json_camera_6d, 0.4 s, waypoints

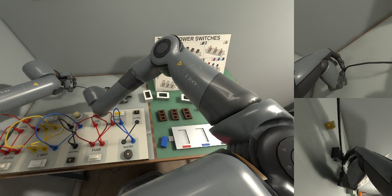R -103 -8 663, 66 44 60, 11 -86 51, 9, tips 17 28 108, 26 64 108, 6 44 75, -13 40 66. L -423 -56 641, -3 63 77, 23 76 -61, 0, tips 17 -35 107, 25 -55 109, 6 -45 64, -14 -42 57. Base. Head -20 50. Camera 1332, 0 -64 -77
{"right": {"position": [-0.103, -0.008, 0.663], "rotation": [-0.741, 0.273, 0.614, 0.106, -0.855, 0.508], "gripper": 0.009, "thumb": [0.017, 0.028, 0.108], "index": [0.026, 0.064, 0.108], "middle": [0.006, 0.044, 0.075], "ring": [-0.013, 0.040, 0.066]}, "left": {"position": [-0.423, -0.056, 0.641], "rotation": [0.972, -0.164, 0.169, 0.234, 0.757, -0.610], "gripper": 0.000, "thumb": [0.017, -0.035, 0.107], "index": [0.025, -0.055, 0.109], "middle": [0.006, -0.045, 0.064], "ring": [-0.014, -0.042, 0.057]}, "base": [0.000, 0.000, 0.000], "head": [-0.347, 0.872]}

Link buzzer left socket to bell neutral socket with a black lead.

{"right": {"position": [-0.103, -0.006, 0.665], "rotation": [-0.753, 0.268, 0.601, 0.105, -0.853, 0.512], "gripper": 0.010, "thumb": [0.017, 0.028, 0.108], "index": [0.025, 0.065, 0.109], "middle": [0.006, 0.044, 0.075], "ring": [-0.013, 0.040, 0.066]}, "left": {"position": [-0.423, -0.056, 0.641], "rotation": [0.972, -0.164, 0.169, 0.234, 0.757, -0.610], "gripper": 0.001, "thumb": [0.018, -0.039, 0.106], "index": [0.024, -0.051, 0.106], "middle": [0.006, -0.045, 0.064], "ring": [-0.013, -0.042, 0.057]}, "base": [0.000, 0.000, 0.000], "head": [-0.347, 0.872]}
